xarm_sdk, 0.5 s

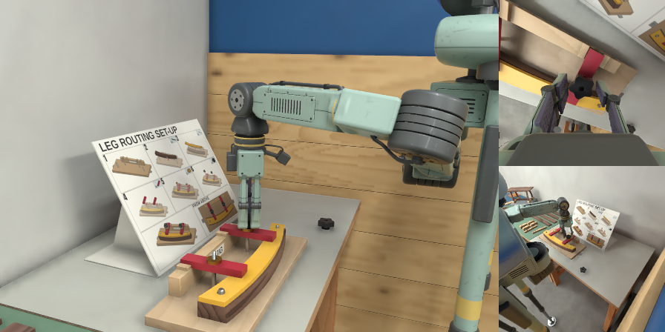R 533 262 102, 0 0 -100, 61 -79 0, 49. Base. Camera 58 1019 424, 52 -82 -23, -84 -54 2
arm.set_servo_cartesian([533.2, 262.1, 102.3, -180.0, 0.0, 37.6])
arm.set_gripper_position(348)
base.move(0.0, 0.0, 0.0)

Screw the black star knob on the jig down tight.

arm.set_servo_cartesian([534.0, 262.1, 101.9, -180.0, 0.1, 100.6])
arm.set_gripper_position(242)
base.move(-0.1, 0.0, 0.0)
